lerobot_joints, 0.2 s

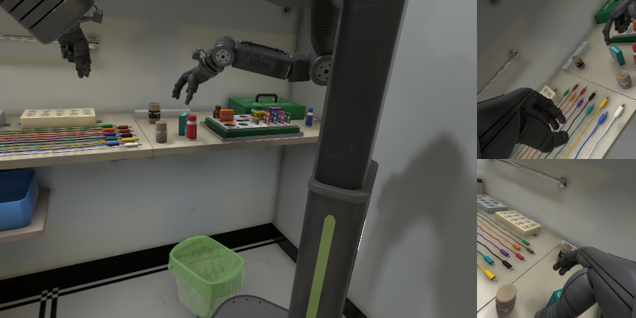R joints -12 24 -20 120 -7 -59 66, 432 -167 934, 23 32 -92, 90 -43 7, 62, tips 13 2 105, 20 77 106, 6 77 105, -8 34 56, -18 33 50. L joints 38 32 -45 96 54 -65 -9, 539 98 1013, 0 0 -100, -64 77 0, 9, tips 13 -28 104, 20 -50 105, 5 -50 105, -8 -34 55, -18 -33 50. Torso joints 891. Base. Camera -168 627 1107, 41 -84 -35, -89 -46 7
{"right_j1.pos": -11.6, "right_j2.pos": 23.9, "right_j3.pos": -20.5, "right_j4.pos": 119.8, "right_j5.pos": -6.8, "right_j6.pos": -59.5, "right_j7.pos": 66.5, "right_grip.pos": 77, "right_thumb_x.pos": 12.5, "right_thumb_y.pos": 1.8, "right_thumb_z.pos": 104.7, "right_index_x.pos": 20.1, "right_index_y.pos": 76.7, "right_index_z.pos": 105.6, "right_middle_x.pos": 5.6, "right_middle_y.pos": 76.7, "right_middle_z.pos": 105.1, "right_ring_x.pos": -8.0, "right_ring_y.pos": 34.2, "right_ring_z.pos": 55.7, "right_little_x.pos": -17.7, "right_little_y.pos": 33.2, "right_little_z.pos": 49.8, "left_j1.pos": 38.1, "left_j2.pos": 32.1, "left_j3.pos": -45.1, "left_j4.pos": 95.6, "left_j5.pos": 53.9, "left_j6.pos": -65.0, "left_j7.pos": -9.1, "left_grip.pos": 12, "left_thumb_x.pos": 12.7, "left_thumb_y.pos": -28.4, "left_thumb_z.pos": 104.3, "left_index_x.pos": 20.4, "left_index_y.pos": -50.3, "left_index_z.pos": 105.2, "left_middle_x.pos": 5.2, "left_middle_y.pos": -50.4, "left_middle_z.pos": 105.5, "left_ring_x.pos": -8.3, "left_ring_y.pos": -34.1, "left_ring_z.pos": 55.3, "left_little_x.pos": -18.1, "left_little_y.pos": -33.0, "left_little_z.pos": 49.9, "t1.pos": 890.5, "forward.pos": 0.0, "left.pos": 0.0, "turn_left.pos": 0.0}

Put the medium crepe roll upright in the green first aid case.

{"right_j1.pos": -5.0, "right_j2.pos": 16.8, "right_j3.pos": -26.9, "right_j4.pos": 113.9, "right_j5.pos": -11.8, "right_j6.pos": -63.3, "right_j7.pos": 64.9, "right_grip.pos": 77, "right_thumb_x.pos": 12.6, "right_thumb_y.pos": 1.9, "right_thumb_z.pos": 104.8, "right_index_x.pos": 20.1, "right_index_y.pos": 76.2, "right_index_z.pos": 105.5, "right_middle_x.pos": 5.7, "right_middle_y.pos": 76.8, "right_middle_z.pos": 105.0, "right_ring_x.pos": -8.0, "right_ring_y.pos": 34.2, "right_ring_z.pos": 55.9, "right_little_x.pos": -17.5, "right_little_y.pos": 33.3, "right_little_z.pos": 49.8, "left_j1.pos": 38.1, "left_j2.pos": 32.1, "left_j3.pos": -45.1, "left_j4.pos": 95.6, "left_j5.pos": 54.0, "left_j6.pos": -65.0, "left_j7.pos": -9.2, "left_grip.pos": 12, "left_thumb_x.pos": 12.9, "left_thumb_y.pos": -28.5, "left_thumb_z.pos": 104.3, "left_index_x.pos": 20.4, "left_index_y.pos": -50.3, "left_index_z.pos": 105.1, "left_middle_x.pos": 4.5, "left_middle_y.pos": -51.0, "left_middle_z.pos": 105.5, "left_ring_x.pos": -8.3, "left_ring_y.pos": -34.1, "left_ring_z.pos": 55.3, "left_little_x.pos": -17.9, "left_little_y.pos": -33.0, "left_little_z.pos": 50.0, "t1.pos": 890.4, "forward.pos": 0.0, "left.pos": 0.0, "turn_left.pos": 0.0}
